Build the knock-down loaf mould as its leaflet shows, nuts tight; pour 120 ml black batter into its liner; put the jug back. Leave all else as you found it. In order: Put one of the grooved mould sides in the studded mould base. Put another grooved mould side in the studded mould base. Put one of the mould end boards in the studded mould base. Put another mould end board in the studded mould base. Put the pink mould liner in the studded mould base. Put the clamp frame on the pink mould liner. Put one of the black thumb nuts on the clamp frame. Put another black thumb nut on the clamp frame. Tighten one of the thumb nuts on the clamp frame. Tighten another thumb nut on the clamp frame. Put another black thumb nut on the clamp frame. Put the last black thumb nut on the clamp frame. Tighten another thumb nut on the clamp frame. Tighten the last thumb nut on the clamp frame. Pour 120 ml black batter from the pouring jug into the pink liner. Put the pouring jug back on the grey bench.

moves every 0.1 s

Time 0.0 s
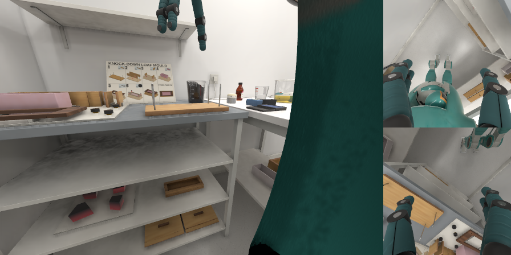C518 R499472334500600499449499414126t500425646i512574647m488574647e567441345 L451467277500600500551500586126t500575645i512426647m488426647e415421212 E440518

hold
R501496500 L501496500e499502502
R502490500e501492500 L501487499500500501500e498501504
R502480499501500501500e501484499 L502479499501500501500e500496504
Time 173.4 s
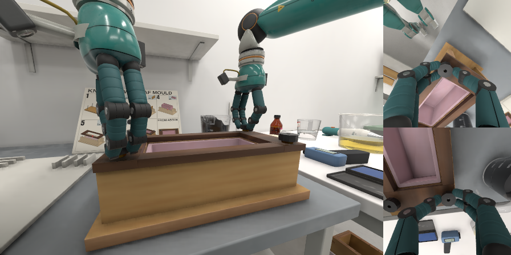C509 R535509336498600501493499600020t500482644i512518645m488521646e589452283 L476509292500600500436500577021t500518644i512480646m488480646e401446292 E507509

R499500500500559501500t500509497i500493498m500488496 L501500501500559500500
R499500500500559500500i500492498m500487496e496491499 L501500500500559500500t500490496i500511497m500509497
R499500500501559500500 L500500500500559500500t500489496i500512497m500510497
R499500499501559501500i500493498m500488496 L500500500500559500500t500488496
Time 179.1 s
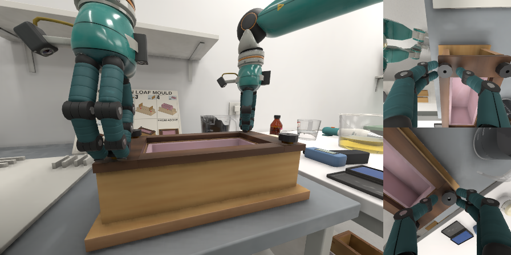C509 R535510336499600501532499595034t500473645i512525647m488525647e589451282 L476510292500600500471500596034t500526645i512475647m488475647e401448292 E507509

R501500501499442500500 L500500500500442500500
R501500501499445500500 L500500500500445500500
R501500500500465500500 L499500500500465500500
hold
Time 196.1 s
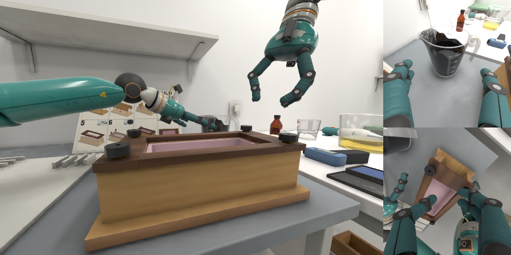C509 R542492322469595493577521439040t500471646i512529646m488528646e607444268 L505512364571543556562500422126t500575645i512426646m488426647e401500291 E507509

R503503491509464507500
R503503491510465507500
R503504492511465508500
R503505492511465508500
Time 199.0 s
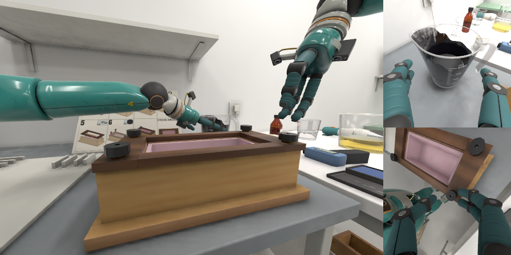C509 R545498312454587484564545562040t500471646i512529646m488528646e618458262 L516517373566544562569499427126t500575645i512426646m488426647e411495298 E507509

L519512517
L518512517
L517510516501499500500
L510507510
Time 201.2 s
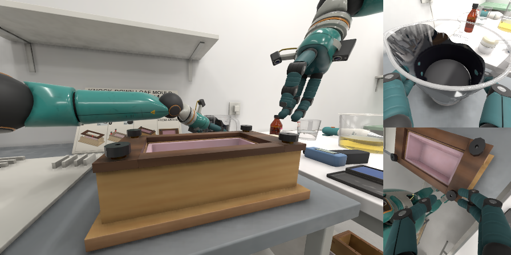C509 R545498312453587484564545562040t500471646i512529646m488528646e618458262 L523522380565544562569500428105t500564646i512440647m488443647e424497301 E507509

L500490500t500473501m500520500
L500479500
L501463501
L500454500t500474502i500521501m500519501
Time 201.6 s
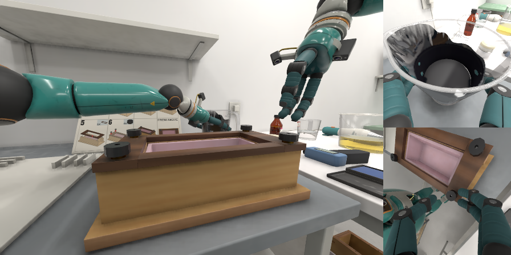C509 R545497312453587484564545562040t500471646i512529646m488528646e618458262 L523515380565544562569500428105t500564646i512441647m488443647e423493302 E507509

L500449498t500475502
L498453496i500520501m500518501
L497460489498502499500t500476502e491475502
L493469481497505499500
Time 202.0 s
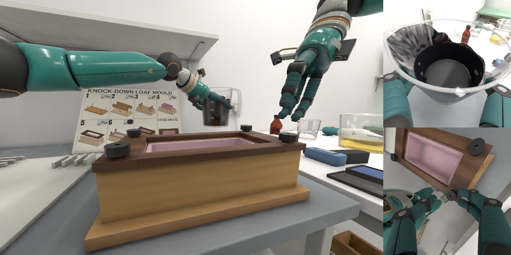C509 R545498312453587484564545562040t500471646i512529646m488528646e618458262 L523495378566544561568499427105t500564646i512440647m488443647e421482303 E507509

L490479470495508498500
L488487462493511498500
L486493457492512498500
L486495455492512497500
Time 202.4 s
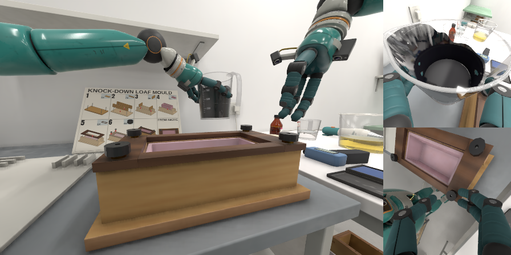C509 R545497312453587484564545562040t500471646i512529646m488528646e618458262 L518489362575547547557491418105t500564646i512440647m488443647e409478300 E507509

L486497454492512497500
L486497453492513497500
L486497453492513497500
L486497453492512497500
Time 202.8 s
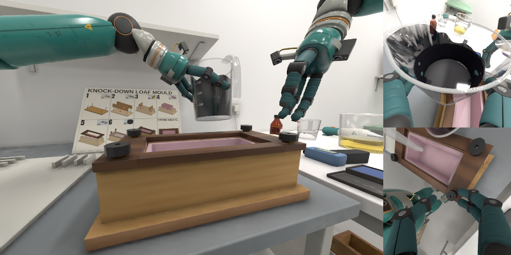C509 R545497312453587484564545562040t500471646i512529646m488528646e618458262 L512487342583548527541479411105t500564646i512440647m488443647e398478294 E507509

L485497453491512497500
L486496454491513498500
L486497454492513498500
L486497454492513497500
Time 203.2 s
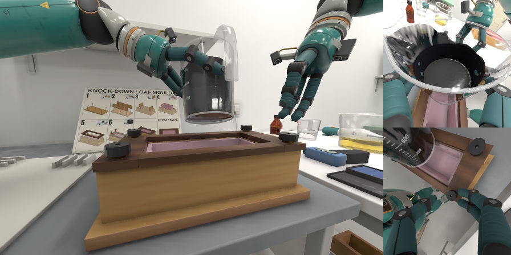C509 R545497312453587484564545562040t500471646i512529646m488528646e618458262 L506486321588547506524468408105t500564646i512440647m488443647e389480288 E507509

L486497453491512497500
L487496454491512497500e485505485
L487497454492513497500e486505486
L487497456491512497500
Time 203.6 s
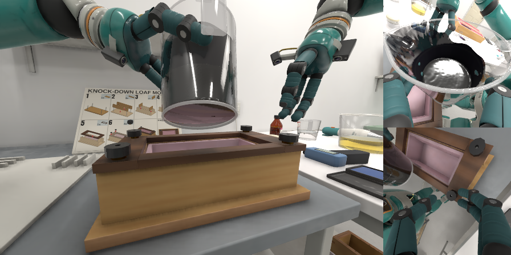C509 R545498312453587484564545562040t500471646i512529646m488528646e618458262 L500485301589544485506457410105t500564646i512440647m488443647e382482281 E507509

L489499464489510498500
R498498499 L493498476487507499500t500474501i500522500m500520500
R489500496 L497500488484504500500
R478500494e493496507 L499501496482501501500
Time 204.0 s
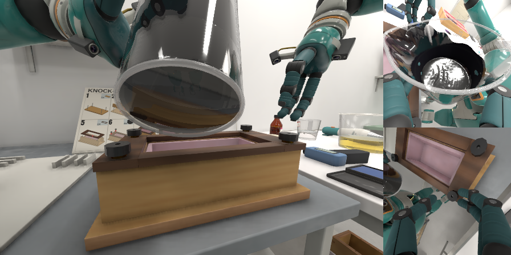C509 R543497311453587484564545562040t500471646i512529646m488528646e617458263 L496484289587538468496441419105t500564646i512440646m488443647e380485279 E507509

R474499494 L499502500482500502500i500522501
R476499494 L499502500484500501500t500476501i500521501m500519500
R484500496 L500501500489500501500t500477501i500520501m500518501
R492500498 L501500500494500501500t500478501
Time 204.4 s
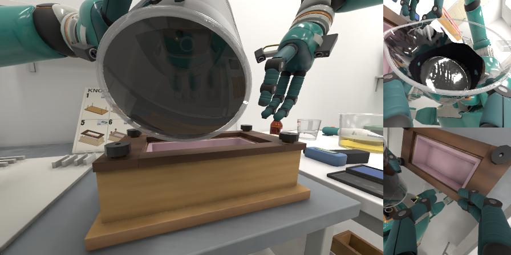C509 R533497309454587484564545562040t500471646i512529646m488528646e614457266 L496485289586532460498425434105t500564645i512440646m488443646e381488280 E507509

L501499500498500500500t500479501i500519501m500517501
L500499500t500480502
Li500518501m500516501
hold
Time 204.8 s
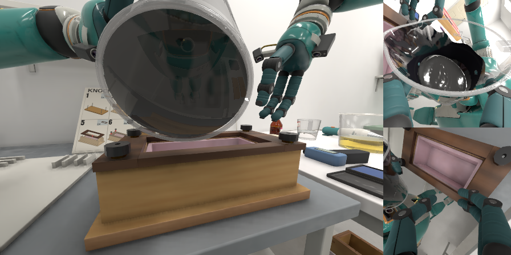C509 R533497309454587484564545562040t500471646i512529646m488528646e614457266 L496485289586531460498424435106t500564645i512440646m488443646e382488280 E507509

Lt500481502
hold
hold
hold
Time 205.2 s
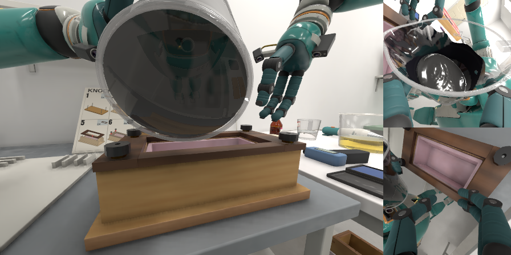C509 R533497309454587484564545562040t500471646i512529646m488528646e614457266 L496485289586531460498424435106t500564645i512440646m488443646e382488280 E507509

hold
hold
hold
Lm500515501
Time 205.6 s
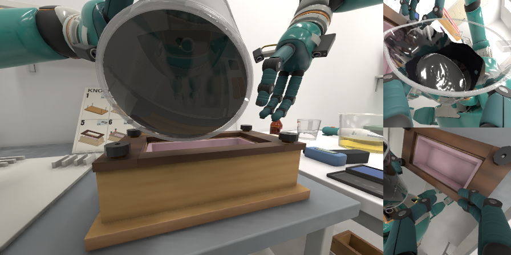C509 R533497309454587484564545562040t500471646i512529646m488528646e614457266 L496485289586531460498424435106t500564645i512440646m488443646e382488280 E507509

hold
hold
hold
L500503502492500502500
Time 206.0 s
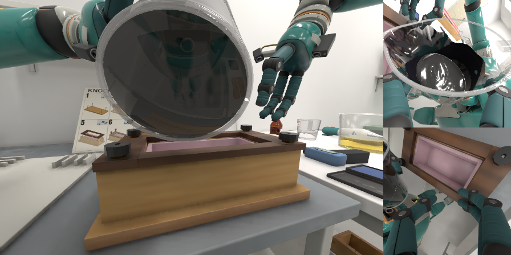C509 R533497309454587484564545562040t500471646i512529646m488528646e614457266 L496485289586531460498424435106t500564645i512440646m488443646e382488280 E507509

L500506505484501504500
L501506506481502505500
L501505506480501505500
L501503506481500504500e507503505
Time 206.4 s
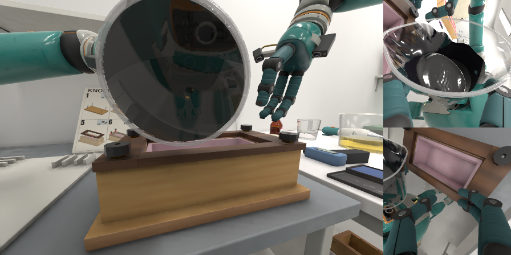C509 R533497309454587484564545562040t500471646i512529646m488528646e614457266 L496488291583526451502410457106t500564645i512440646m488442646e385491282 E507509

L501501507481500503500e507504504
L501498508481500502500e507505505
L501497508482500501500e507506504
L500495507485500501500
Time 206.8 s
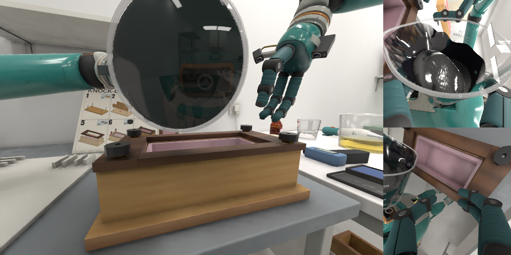C509 R533498309454587484564545562040t500471646i512529646m488528646e614457266 L497488294582514445506402483106t500564645i512440646m488442646e388494284 E507509

L500493506489500501500
R500501499499500500500 L500497504493500501500
R500500500 L500498501
hold
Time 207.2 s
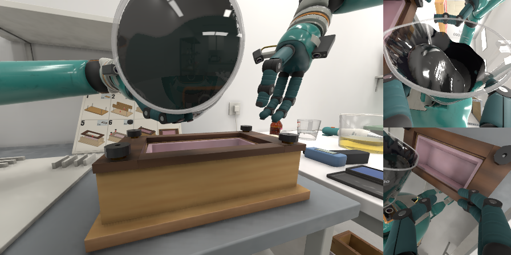C509 R533498309454587483564546562040t500471646i512529646m488528646e614457266 L497486296582509444507400494106t500564645i512440646m488442646e389494285 E507509

hold
hold
hold
hold
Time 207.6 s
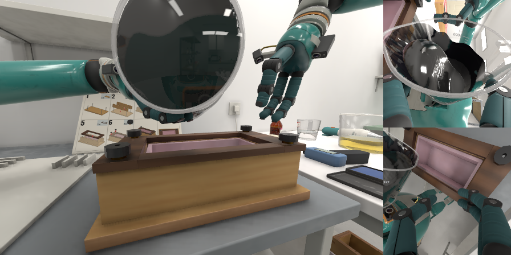C509 R533498309454587483564546562040t500471646i512529646m488528646e614457267 L497486296582509444507400494106t500564645i512440646m488442646e389494285 E507509

hold
hold
hold
hold
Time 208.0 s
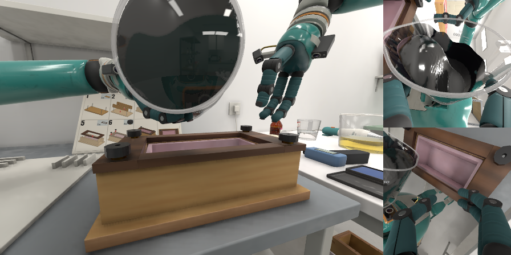C509 R533498309454587483564546562040t500471646i512529646m488528646e614457266 L497486296582509444507400494106t500564645i512440646m488442646e389494285 E507509

L501498502497500500500
L501496503495500500500
L501496503495500500500
L500497502497500500500
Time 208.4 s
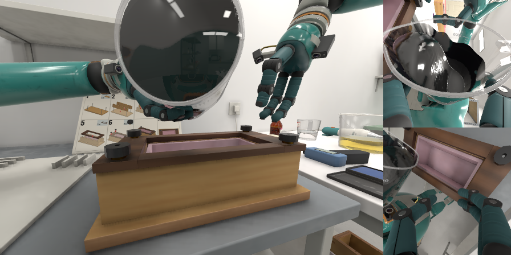C509 R533498309454587483564546562040t500471646i512529646m488528646e614457266 L497485297582507443507400499106t500564645i512440646m488442646e390495285 E507509

L500498501498500500500
L500498501498500500500
L500498501498500500500
L500499501498500500500
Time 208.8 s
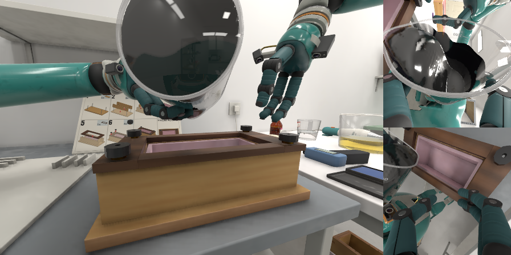C509 R533498309454587483564546562040t500471646i512529646m488528646e614457266 L497485297582505443507400502106t500564645i512440646m488442646e390495285 E507509

L501499501498500500500
L501498501498500500500
L500498501498500500500
L500498501498500500500
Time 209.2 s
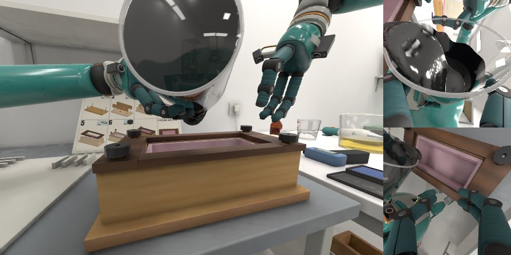C509 R533498309454587483564546562040t500471646i512529646m488528646e614457266 L497484298582504443508400504106t500564645i512440646m488442646e391495286 E507509

L500498501498500500500
L500498501498500500500
L500499501498500500500
L500499501498500500500
